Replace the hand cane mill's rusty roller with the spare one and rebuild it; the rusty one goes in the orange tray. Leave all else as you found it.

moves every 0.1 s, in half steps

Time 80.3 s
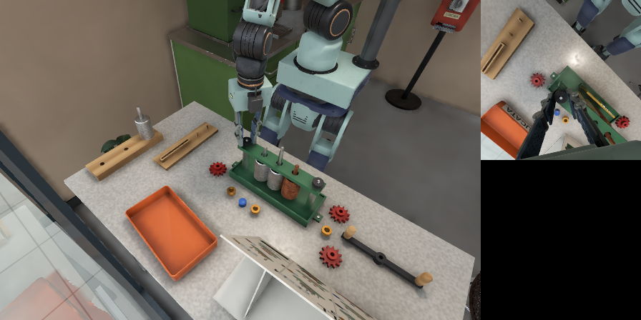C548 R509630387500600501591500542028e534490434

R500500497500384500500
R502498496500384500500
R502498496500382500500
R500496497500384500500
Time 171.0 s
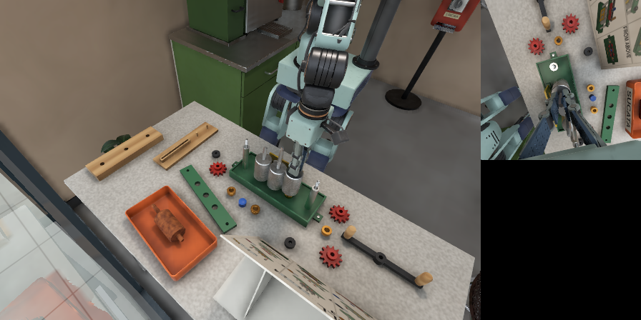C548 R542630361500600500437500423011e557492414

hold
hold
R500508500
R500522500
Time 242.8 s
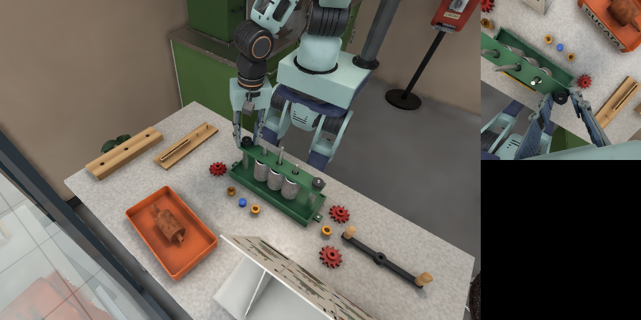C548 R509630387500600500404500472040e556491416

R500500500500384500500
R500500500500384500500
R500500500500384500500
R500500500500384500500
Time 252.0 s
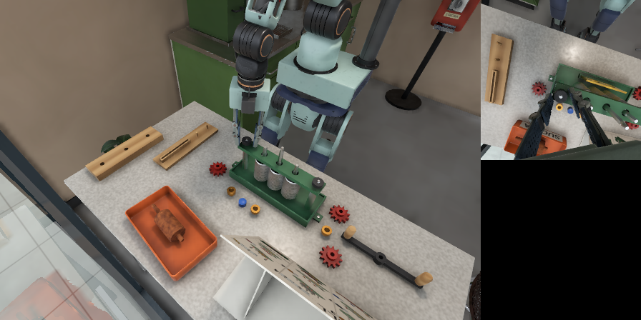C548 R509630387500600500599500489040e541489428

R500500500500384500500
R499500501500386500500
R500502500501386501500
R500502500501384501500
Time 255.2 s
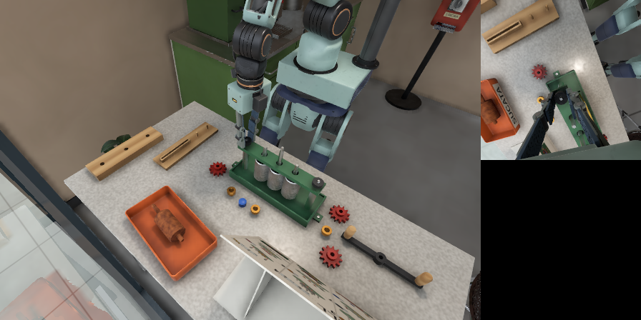C548 R509631388500600501583499556028e537490432

R502500493497616500500
R500500492499616501500
R500500492499616501500
R500500492497616500500
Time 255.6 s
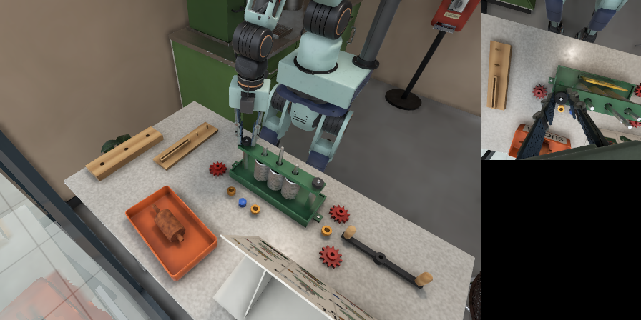C548 R509631388501600501596500472028e541490428

R498500491497614500500
R498500491499616501500
R498500491499616501500
R496500493499616501500
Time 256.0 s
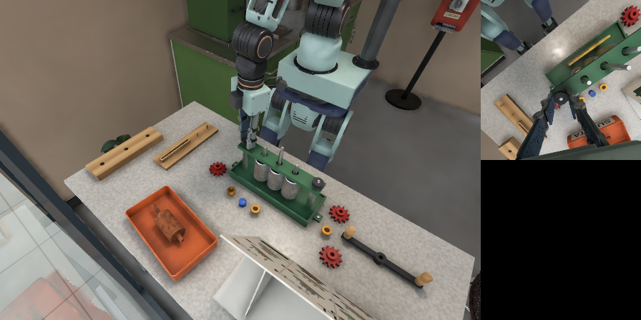C548 R509631387501600501540500408028e545490424

R496500493499616501500
R496500496499616501500
R496500496499616501500
R496500496499616501500e530504476
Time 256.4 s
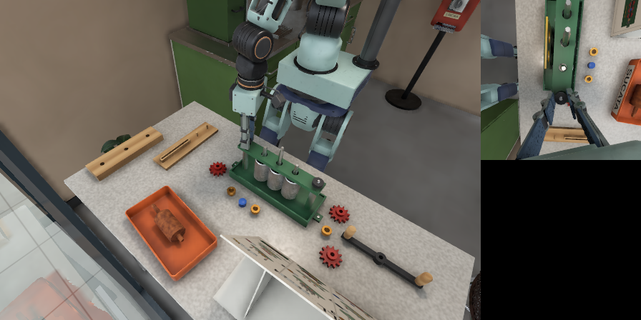C548 R509631387501600500455501411028e549490421

R497500497499616501500
R497500497499616501500
R497500500500616500500
R499500499500616500500
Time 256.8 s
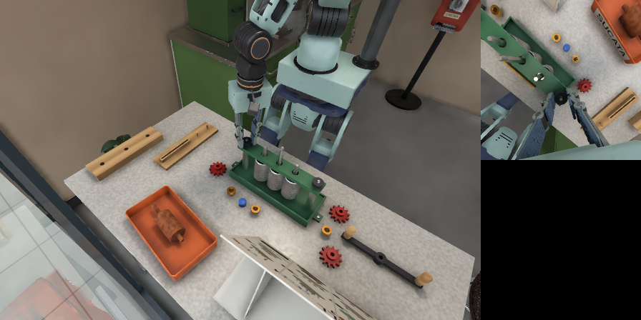C548 R509631387501600500403501477028e555492415

R500500500500616500500
R500500500500616500500
R500500500500616500500
R503500500500608500500
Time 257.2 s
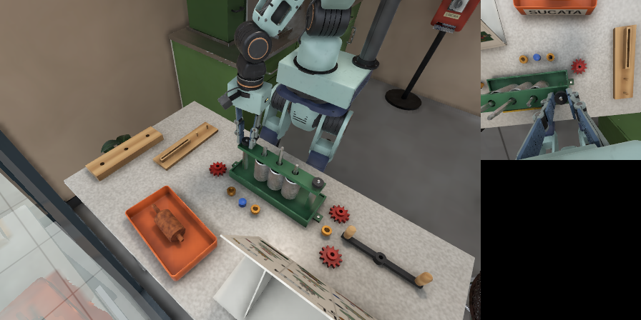C548 R508631387500600500420500560028e562494410

R503500500500568500500
hold
hold
hold
R504500499501498499512
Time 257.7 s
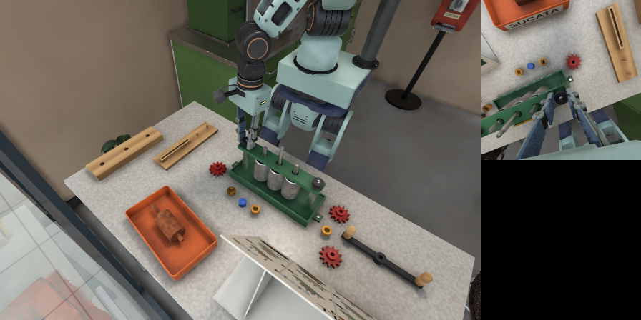C548 R508631387500600500434500575028e564495408

hold
hold
hold
R499500501500474500500
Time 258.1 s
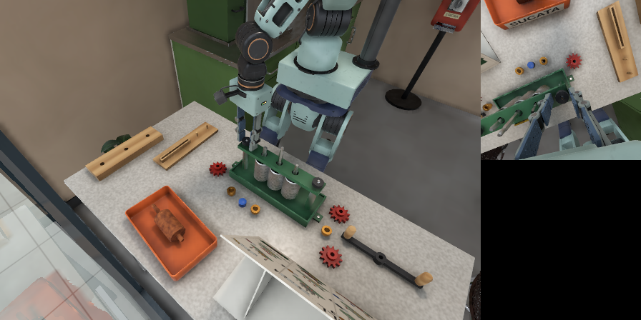C548 R509631387500600500433500575040e564496407

R499500501500428500500
R500500500500394500500
R500500500500386500500
R500500500500384500500
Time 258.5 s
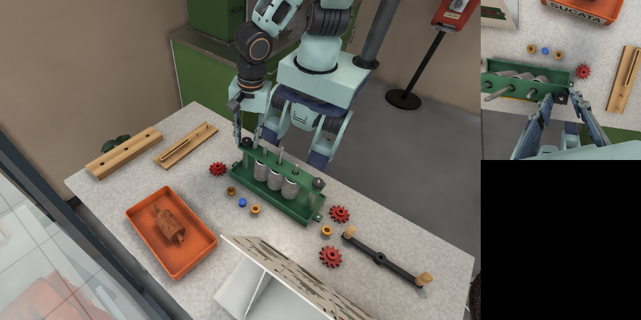C548 R509631387500600500401500515040e559493412

R500500500499386501500
R500500500499384501500
R500498500500384500500
R499500499500386500500
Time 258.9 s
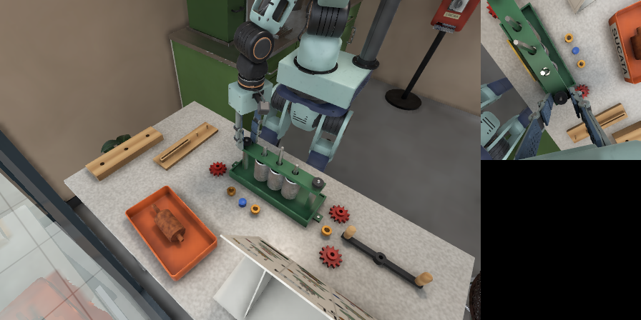C548 R509631387500600500425500434040e553491418

R499500499500386500500
R499500501501384501500
R499500501501386501500
R500500500500386500500
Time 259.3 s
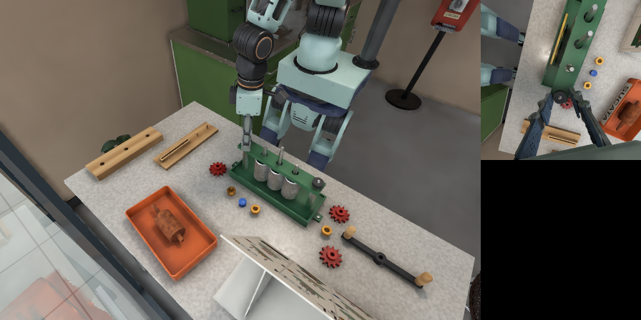C548 R509631387500600500502500400040e548490422

R500500500500386500500
R500500500500384500500
R500500500501384501500
R500500500501386501500
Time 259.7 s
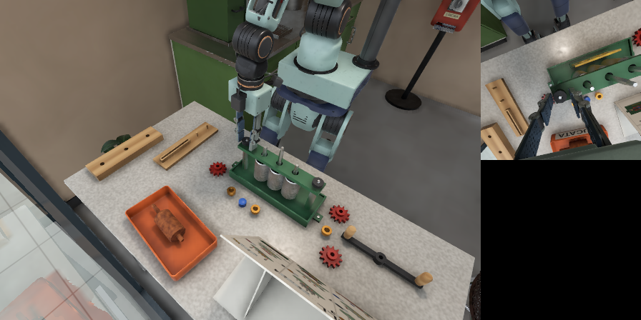C548 R509631387500600500571500430040e544490426

R501500501501386499500
R500500500501384499500
R500500500500384500500
R500500500500384500500
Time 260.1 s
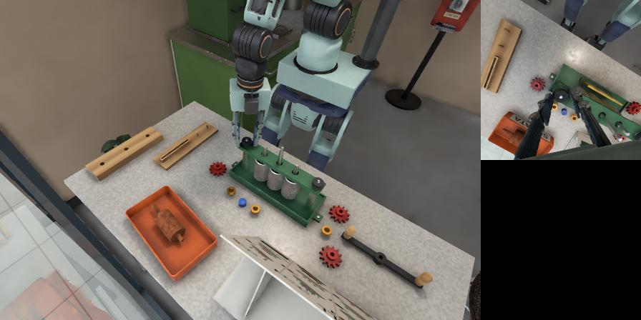C548 R509631387500600500598500520040e539490429

R500500500500386500500
R500500500500384500500
R500500500501386501500
R500500500501384501500
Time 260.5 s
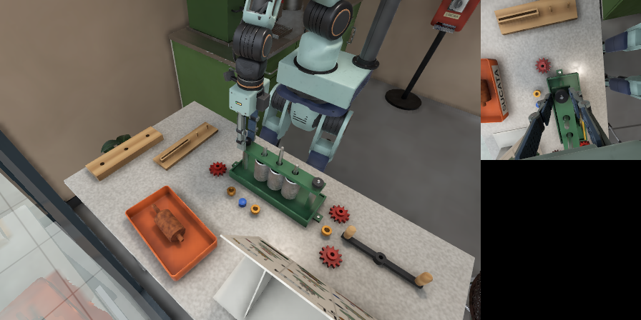C548 R509631387500600500548500588040e535490433

R500500500500384500500
R499500501500386500500
R499502501500386500500
R500502500500384500500
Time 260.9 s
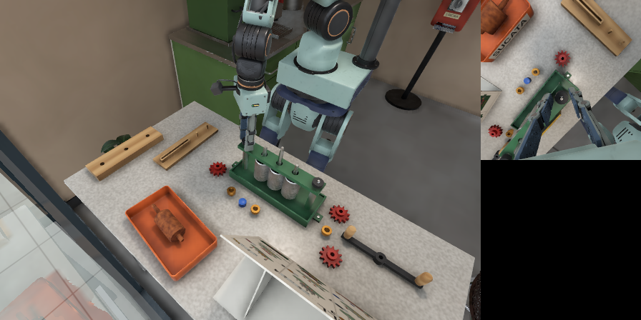C548 R509631387500600500463500593040e530491437

R500500500500384500500
R500500500500412500500
R500500500500458500500
hold
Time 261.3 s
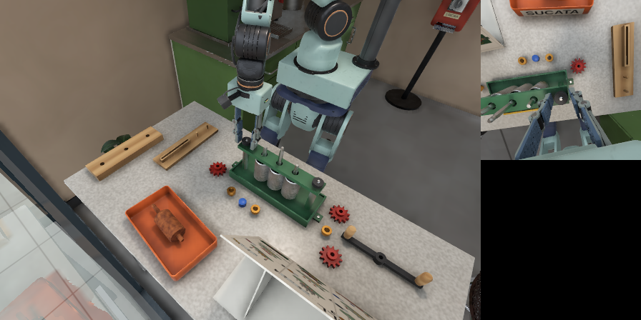C548 R509631387500600500416500554040e525493441

hold
hold
R500500500500500500481
hold
hold
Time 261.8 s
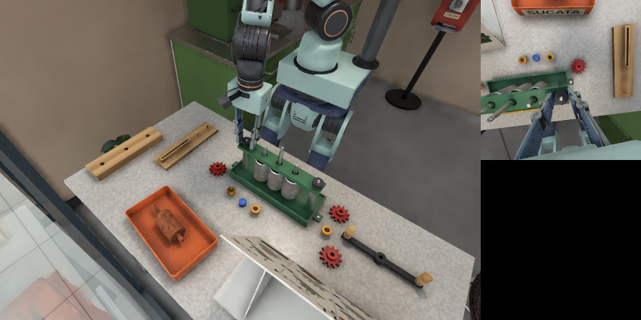C548 R509631387500600500415500553029e525493441

hold
hold
hold
R500500500500526500500
